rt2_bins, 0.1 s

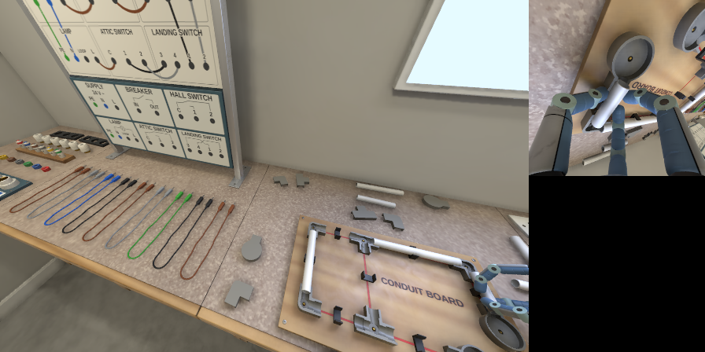R 282 -234 38, 8 49 -87, 13 86 50, 20, tips 0 -21 146, 13 10 144, -13 10 144. Base. Camera 87 224 483, 75 12 -65, 16 -99 0

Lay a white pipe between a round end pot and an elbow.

0 128 128 128 128 128 128 246 128 127 129 128 129 128 128 129 128 128 128 128
